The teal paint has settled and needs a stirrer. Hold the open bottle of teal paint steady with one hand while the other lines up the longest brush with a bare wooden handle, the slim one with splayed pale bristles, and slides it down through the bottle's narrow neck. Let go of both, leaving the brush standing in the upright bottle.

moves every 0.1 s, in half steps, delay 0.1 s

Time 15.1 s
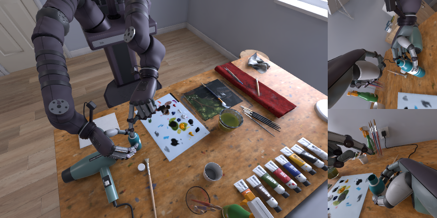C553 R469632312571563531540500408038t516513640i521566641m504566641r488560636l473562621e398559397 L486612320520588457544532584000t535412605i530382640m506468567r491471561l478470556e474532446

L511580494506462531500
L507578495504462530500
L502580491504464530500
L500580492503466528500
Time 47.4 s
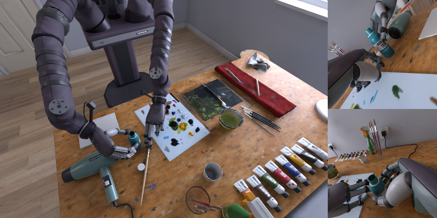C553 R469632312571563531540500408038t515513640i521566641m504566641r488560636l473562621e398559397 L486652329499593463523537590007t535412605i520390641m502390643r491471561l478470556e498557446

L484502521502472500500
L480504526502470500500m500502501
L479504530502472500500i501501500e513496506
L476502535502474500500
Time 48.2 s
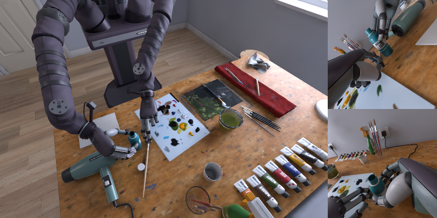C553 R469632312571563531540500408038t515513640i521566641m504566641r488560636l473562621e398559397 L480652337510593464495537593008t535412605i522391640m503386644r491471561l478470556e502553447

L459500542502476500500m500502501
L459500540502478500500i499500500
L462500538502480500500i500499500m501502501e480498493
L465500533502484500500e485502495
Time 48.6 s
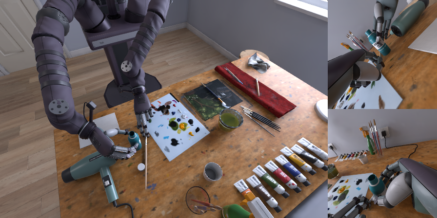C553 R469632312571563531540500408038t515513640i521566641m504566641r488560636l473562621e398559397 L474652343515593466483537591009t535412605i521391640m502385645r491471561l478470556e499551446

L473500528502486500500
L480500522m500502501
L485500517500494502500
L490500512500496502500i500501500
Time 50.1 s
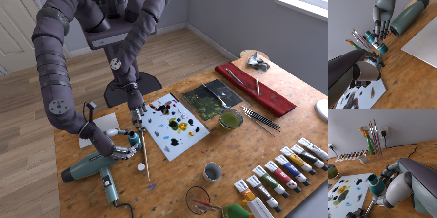C553 R469632312571563531540500408038t515513640i521566641m504566641r488560636l473562621e398559397 L468652349518593468474536590011t535412605i522390640m502382646r491471561l478470556e495550445

L475498527500490500500
L471498530500490500500
L467498533500490500500m500501501
L467498533500492500500
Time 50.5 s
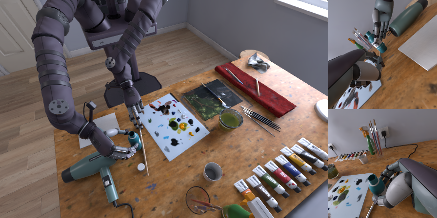C553 R469632312571563531540500408038t515513640i521566641m504566641r488560636l473562621e398559397 L463652353519593468469536588011t535412605i521390640m502382646r491471561l478470556e493550445

L465498533502492502500
L465498533502492500500
L465498533500492500500m501502501
L463500531500492500500
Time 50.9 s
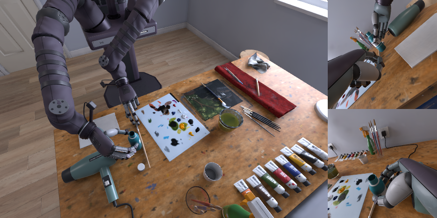C553 R469632312571563531540500408038t515513640i521566641m504566641r488560636l473562621e398559397 L458652358521593470465536587011t535412605i521390640m502382647r491471561l478470556e490549444

L465500531500492500500
L468498526i499501500m500502501e483508495
L472498524502494500500i499502501e487510496
L479500518e491510498
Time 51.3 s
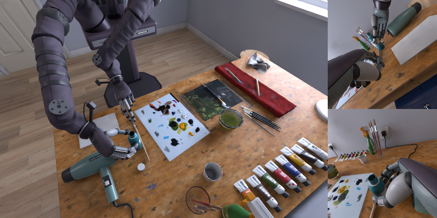C553 R469632312571563531540500408038t515513640i521566641m504566641r488560636l473562621e398559397 L452652362522593470462536585011t535412605i521390640m502381647r491471561l478470556e486549443

L485500515500496502500i499502501
Li500502500m501502501
Li500501500
Li501500499
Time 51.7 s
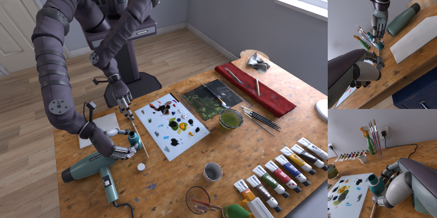C553 R469632312571563531540500408038t515513640i521566641m504566641r488560636l473562621e398559397 L450652365522593471460536584011t535412605i521391641m502380647r491471561l478470556e485550443

Li501499499m500502501
Li501499499
Li500499500
L498500502502500500500i499500501
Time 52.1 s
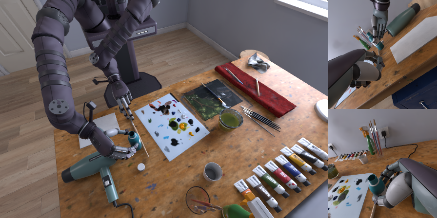C553 R469632312571563531540500408038t515513640i521566641m504566641r488560636l473562621e398559397 L450652365522593471460536584012t535412605i522390640m501380648r491471561l478470556e485550443

L497500505502498498500m501502501
L489502508501496496500
L484502511499494494500i500502500
L476504515500492492500m500502501
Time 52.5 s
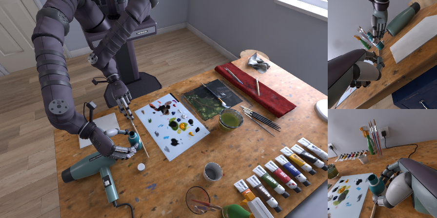C553 R469632312571563531540500408038t515513640i521566641m504566641r488560636l473562621e398559397 L449652365524593471459537584013t535412605i521390641m501379648r491471561l478470556e484550443

L471504518500490490500i500502500
L465504521500488490500i500502500
L463504521500486492500
L459502522501486496500i500502501
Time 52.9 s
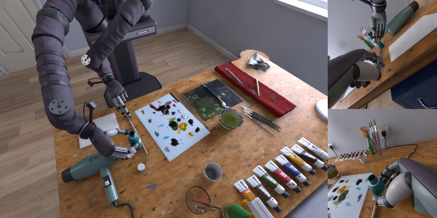C553 R469632312571563531540500408038t515513640i521566641m504566641r488560636l473562621e398559397 L444653368531591472457539581012t535412605i521391640m501379648r491471561l478470556e477552441

L459500522502484498500
L458500524500484500500i500503502
L458500524500484500500
L461500522500486500500m500501501
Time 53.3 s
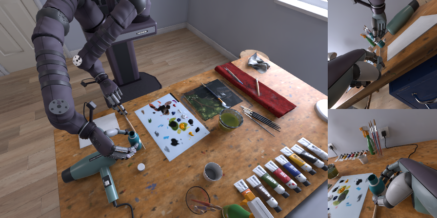C553 R469632312571563531540500408038t515513640i521566641m504566641r488560636l473562621e398559397 L438653371535590475450540577012t535412605i521390641m501379648r491471561l478470556e469555441

L465500519502488500500
L470500516502490502500i500502500
L476500515502492502500i500499499
L484500511500494502500i500498499
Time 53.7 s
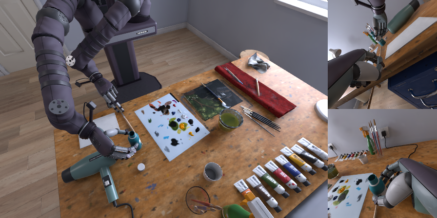C553 R469632312571563531540500408038t515513640i521566641m504566641r488560636l473562621e398559397 L432653374537590478445540573013t535412605i521390641m501378649r491471561l478470556e462558441

L489500508500496500500i500499499m501502501
L495496505i500501500
L496490503i500503500
L500478502i500505501m500502501
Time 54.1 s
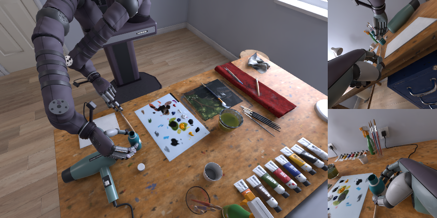C553 R469632312571563531540500408038t515513640i521566641m504566641r488560636l473562621e398559397 L430653375537590479443540572014t535412605i521388640m501378649r491471561l478470556e460559441

L500466502i500502501
L502456502
L502452502i500499500
L502456502
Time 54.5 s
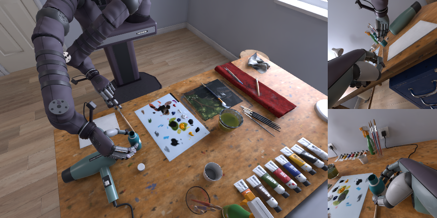C553 R469632312571563531540500408038t515513640i521566641m504566641r488560636l473562621e398559397 L430648375537591479443540572012t535412605i521391641m501379649r491471561l478470556e461556441

L500466502
hold
L500490502
hold
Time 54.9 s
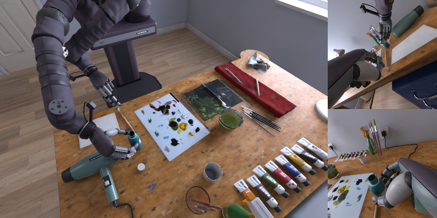C553 R469632312571563531540500408038t515513640i521566641m504566641r488560636l473562621e398559397 L430643375537591479443540572012t535412605i521391641m501379649r491471561l478470556e462552442

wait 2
Lt500499500
Lt500510513i499500500m501515502
Lt496539532i497500500m502550495r500499502l500500501
Lt487583535i495500500m504578462r500498505l500500503
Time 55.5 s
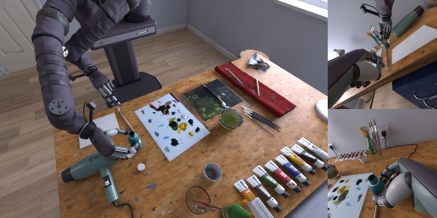C553 R469632312571563531540500408038t515513640i521566641m504566641r488560636l473562621e398559397 L430643375537591479443540572011t535414609i521391641m501384650r491471561l478470556e462551442

Lt482589519i495500500m504563438r500498507l500499505
Lt486561502m503528446r500499506l500499505
Lt492535493i499500500r500499504l499499503
Lm501501492
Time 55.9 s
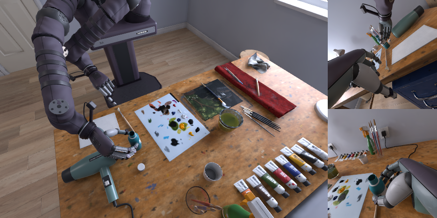C553 R469632312571563531540500408038t515513640i521566641m504566641r488560636l473562621e398559397 L430643375537591479443540572066t518509642i515391641m506466591r491469568l478469561e462551442

Lt499508497m500499494
hold
Rt500501500i500499500 L502496502498500502500t500490502i500512500
Rt499500500i500499500 L504492499494504503500t500482502
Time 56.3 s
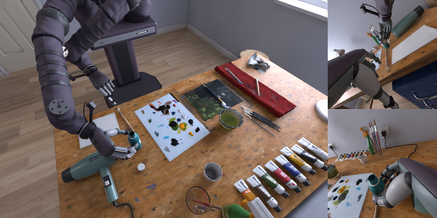C553 R469632312571563531540500408038t515513640i521566641m504566641r488560636l473562621e398559397 L430643375537591479443540572081t515524637i515391641m506465580r491468570l477468562e462551442

Rt500498500i500502500m500502500r500502500l500502500 L509486496489512508500t500484501i500512500e535486500
Rt500496500i500504500m500505500r500505500l500505500 L517480491482524512500t500488500i500512500
Rt500490500i500513500m500511500r500515500l500511501 L524478485476532515500t500491496i500512499
Rt500493500m500510500r500512500l500517500 L527476483474536515500t500488488i500512493
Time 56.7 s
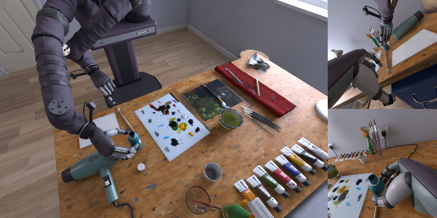C553 R469632312571563531540500408042t515511640i522568641m504569641r488562636l473565621e398559397 L431641374533591473446541573053t515505640i515408641m506465580r491468570l477468562e466549442

R498494502t500497499i500507499r500512500l500511500 L529478480474540513500t500490485i500512485
R494490501l500507499 L530478478476542511500t500491487i500511484
R487482498t500501500i499500500 L534482475477544508500t500488494i500511491
R478472494 L536484473481544506500t500489497i501511497
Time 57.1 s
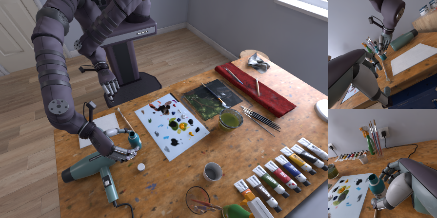C553 R469631312571563531540500408059t515505640i522579640m504579641r488578636l473580621e398559397 L435638369518587454459549577030t515490624i515426625m506465580r491468570l477468562e478542443

R472462491500498500500 L537488471482546503500t500495499i501507500e570480517
R467458488 L539488468484546501500i500505500e568486518
R465456488 L540490466487548498500i500504500e569488520
R465458488 L542492464491548496500t500499500i500503500
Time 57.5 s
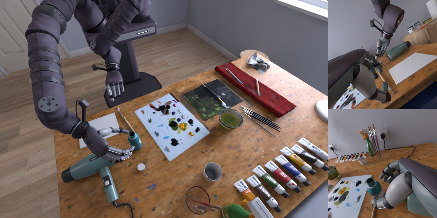C553 R465626311571563532541500409059t515505640i521579641m504579641r488579636l473582621e396556397 L440635363502582443478556580015t515481621i516436623m506465580r491468570l477468562e489538446

R466460490498498500500 L540494462493548493500t500497500
R470464493 L542496462496548489500t500499500i500502499
R479472496 L539498460497546486500t500496499i501505498m500499497r500499497l500499498
R486480499 L541498458501546484500t500499500i500502499m500499500r500500499l501500500
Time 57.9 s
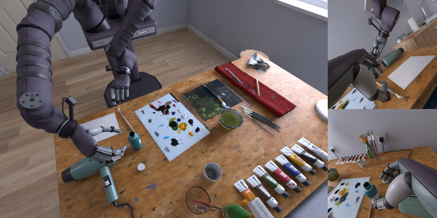C553 R459620308571563532541500409059t515505640i521579641m504579641r488579636l473582621e394554397 L445635356489580441503560580012t515479621i516439623m506465580r491468570l477468562e498536449

R492488500 L541500458505544481500t501496499i501503498m500500499r500500498l500500499
L539502458508542478500t500500501i499497501m500500502r500500502l500500501
L535504459512540475500l500500501
L533504459514538475500
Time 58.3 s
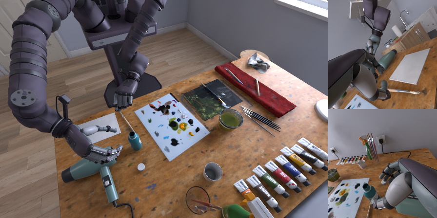C553 R457618307571563532542500409059t515505640i521579641m504579641r488579636l473582621e393553397 L451635349483582446530557577008t516476621i516441621m507465578r491468568l478468561e504536451

L531506460517536472500
L529508462519534470500
L526508463520530468500
L524510465522528467500
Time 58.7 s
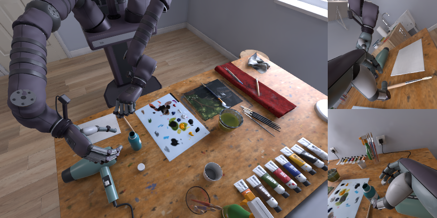C553 R457618307571563532542500409059t515505640i521579641m504579641r488579636l473582621e393553397 L457637343486589457554543573010t515477622i516439623m507465580r491467570l478468562e505540451

L520510466524524467500
L518512468526522465500
L513512471524518467500
L508512478523514469500
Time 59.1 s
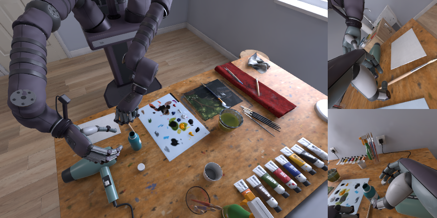C553 R457618307571563532542500409059t515505640i521579641m504579641r488579636l473582621e393553397 L461639337498596471571521568010t515477622i516439623m507465580r491467570l478468562e501547448

L506508487518510476500
L505506493513506483500
L504502497
L502500500503500495500
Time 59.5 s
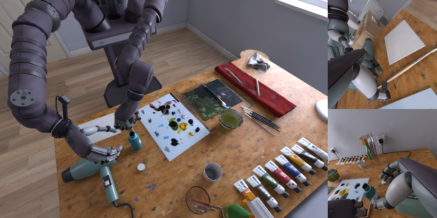C553 R457618307571563532542500409059t515505640i521579641m504579641r488579636l473582621e393553397 L463641334511598482577503564010t515477622i516439623m507465580r491467570l478468562e492554444

hold
hold
hold
L501506504
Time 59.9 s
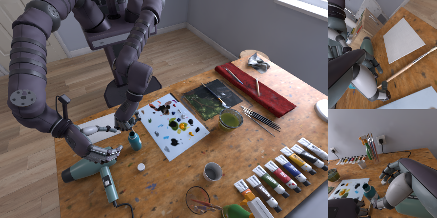C553 R457618307571563532542500409059t515505640i521579641m504579641r488579636l473582621e393553397 L463642334513598484577500564010t515477622i516439623m507465580r491467570l478468562e490555443

L501514504
L501528504
L501538504
L501540504
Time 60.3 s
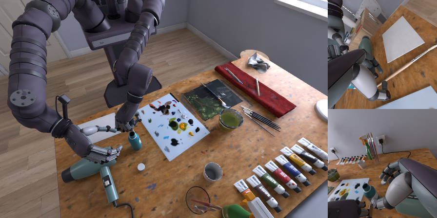C553 R457618307571563532542500409059t515505640i521579641m504579641r488579636l473582621e393553397 L463645334513598484577500564010t515477622i516439623m507465580r491467570l478468562e489556443

L500534502
L501524504
L501514504
hold
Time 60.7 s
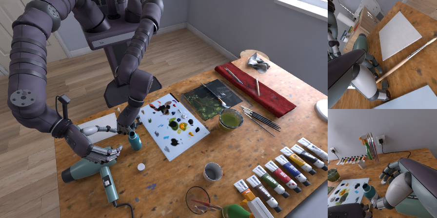C553 R457618307571563532542500409059t515505640i521579641m504579641r488579636l473582621e393553397 L463650333513598484577500564010t515477622i516439622m507465580r491467570l478468562e488562443

hold
Lt501500500
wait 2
Lt501495501i501504501
hold
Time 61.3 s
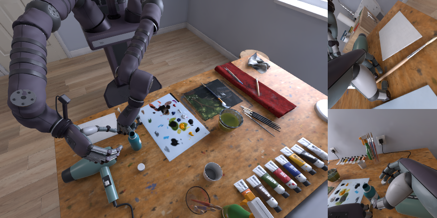C553 R457618307571563532542500409059t515505640i521579641m504579641r488579636l473582621e393553397 L463650333513598484577500564010t516477621i516439622m507465580r491467570l478468562e488562443

Li500504500
Lt500498500i500505500
hold
Lt500498500i500504501
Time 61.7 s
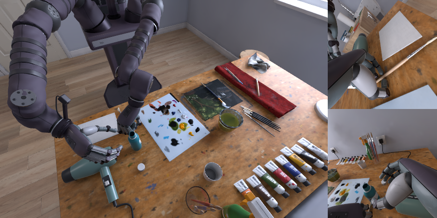C553 R457618307571563532542500409059t515505640i521579641m504579641r488579636l473582621e393553397 L463650333513598484577500564002t516472621i517444622m507465579r491467570l478468562e488562443

Lt501498500i501504501
Lt501497501i501504501
Lt501497500i501504500
Li500504500
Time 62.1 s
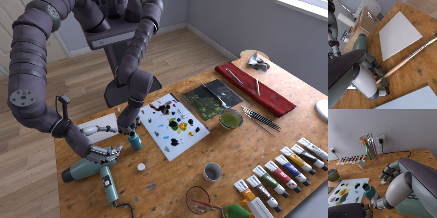C553 R457618307571563532542500409059t515505640i521579641m504579641r488579636l473582621e393553397 L463650333513598484577501564000t517469622i518448623m507465579r491467570l478468562e488562443

L499506506t500501500i499500500
Lt500499499i500502499m500500499r500500498l500500499
Lt500497498i500503498m500500496r500500496l500500497
L501504506t500497499
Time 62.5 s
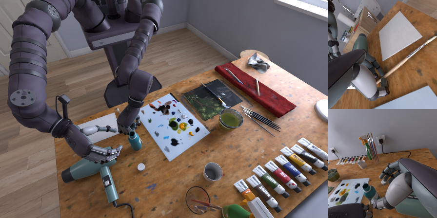C553 R457618307571563532542500409059t515505640i521579641m504579641r488579636l473582621e393553397 L463651333513598484577501564000t516469621i517449622m507465579r491467569l478468562e487562443

Li501504499m500500496r500500496l500500497
L501500506m500500496r500499496l500499497
hold
Lt500496499m500500496r500499497l500499497
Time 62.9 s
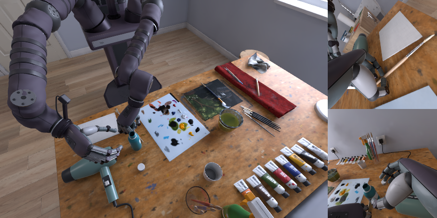C553 R457618307571563532542500409059t515505640i521579641m504579641r488579636l473582621e393553397 L463650333513598484577501564000t517469621i518450622m507465573r491467563l478468558e487562443

L501496508m500500496r500499497l500499497
L503486507
L504476509i500505498m500499497r500499497l500499497
L503468507
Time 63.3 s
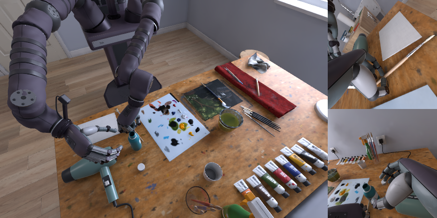C553 R457618307571563532542500409059t515505640i521579641m504579641r488579636l473582621e393553397 L463650334513598484577500564000t516468621i518450622m507465569r491466560l478466554e488561443

L502454510496502499500t501498500i501503499m500498498r500499499l499499499
L500438512491504496500m500499501r500500501l499500501
L503420514480508493500i500502499m500500503r500501503l500500503
L503408514471510489500t500498499m500501504r500501503l500501503
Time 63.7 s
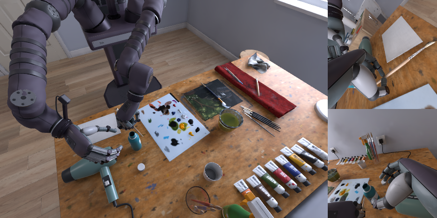C553 R457618307571563532542500409059t515505640i521579641m504579641r488579636l473582621e393553397 L464642335514597481578501563000t517469622i518451623m507463567r491465559l477466553e491554444

L505402513463512487500i500502499m500501503r500501503
L504400509461514485500
L505402507459514485500
L506404501459514485500
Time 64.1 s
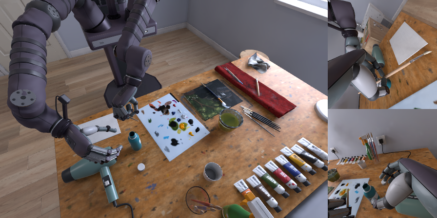C553 R457618307571563532542500409059t515505640i521579641m504579641r488579636l473582621e393553397 L464626335519590460582507556000t517469621i517450623m507464571r491466563l477466556e494534448

L507406497459514485500
L509406492458514483500
L508410490458514483500
L510412486458514483500
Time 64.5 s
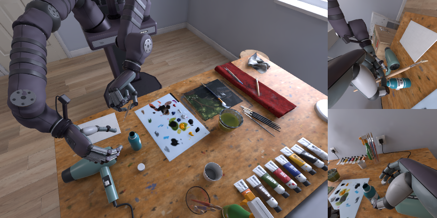C553 R457618307571563532542500409059t515505640i521579641m504579641r488579636l473582621e393553397 L466610333522576439588512547000t517469621i517450623m507464571r491466563l477466556e488519453

R503500506 L509416484458514483500
R509508506 L510422480458514483500
R518516509 L508426478458514483500
R525528514 L510432476459514485500
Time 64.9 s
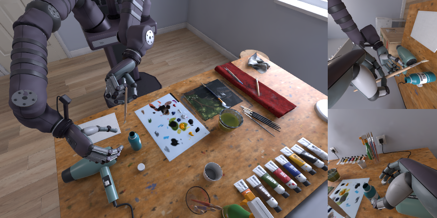C553 R458619308571563532542500409059t515505640i521579641m504579641r488579636l473582621e393553397 L467595328523557421592514536000t517469621i517450623m507464571r491466563l477466556e483512456

R532534516 L510438476459514485500
R534538518 L509442474457514486500
R536538518 L509450474456514484500
R534540518 L511456471456514484500
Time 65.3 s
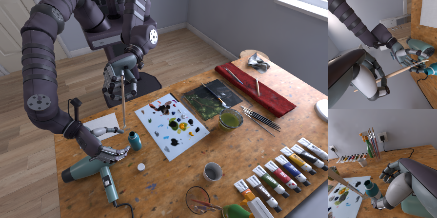C553 R463625310571563532542500409059t515505640i521579641m504579641r488579636l473582621e395556397 L468584323520534408596513525000t517469621i517450623m507464571r491466563l477466556e483512456

R532536518 L511464471458514483500
R527530515 L511470471458514483500
R521524512 L509480474459514485500
R514516510 L509488474457516486500
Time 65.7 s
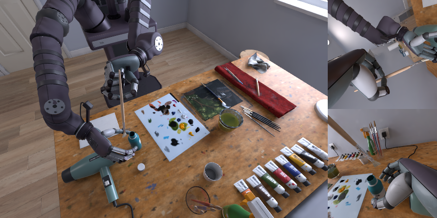C553 R468631312571563532542500409059t515505640i521579641m504579641r488579636l473582621e398559397 L469577317514510401599508515000t517469621i517450623m507464571r491466563l477466556e484518453

R507508507 L510496476459514485500
L508502478461514487500
L505506483470510489500
L504508489478508492500
